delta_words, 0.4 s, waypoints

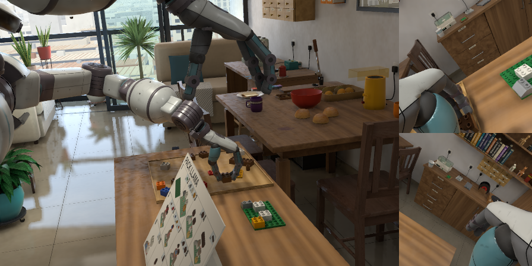R 38 175 827, 0 100 0, 98 0 21, 119, tips 21 -14 152, 30 130 154, 6 130 155. L 46 617 1448, 0 100 -1, -98 -1 -21, 26, tips 22 -34 153, 33 -81 154, 9 -80 154. Base. Camera 684, -2 30 95, 100 7 0

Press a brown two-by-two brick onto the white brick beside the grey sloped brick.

R right 1 tipaway 0t500500500 L right 69 up 7 near 121 cw 3 close 15t503475492i499512497m499512496 B500500500
